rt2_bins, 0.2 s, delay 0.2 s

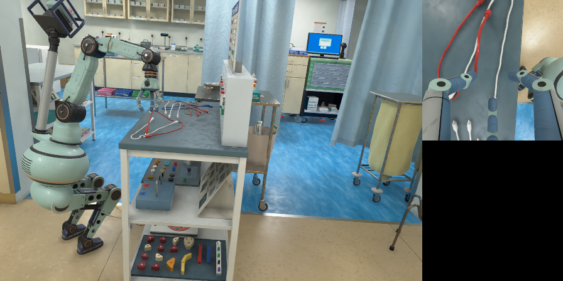R 172 -453 944, -17 -19 -97, -20 97 -16, 63, tips 0 -39 147, 34 20 147, -34 19 146. Base. Camera -811 -1680 1336, 73 60 -33, 66 -75 7

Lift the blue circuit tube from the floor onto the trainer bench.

0 133 132 135 128 125 124 162 128 133 121 122 124 117 134 125 117 128 128 128
